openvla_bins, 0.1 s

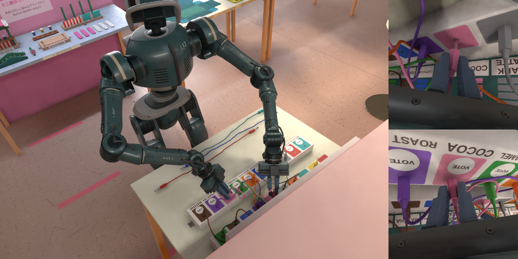R 133 257 1250, 63 70 32, 41 -65 63, 13. L 306 245 1217, 3 100 9, 99 -2 -14, 13. Base. Camera 1119, -9 -72 -68

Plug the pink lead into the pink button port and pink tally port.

128 128 128 128 128 128 0 129 131 132 130 127 128 0 128 128 128
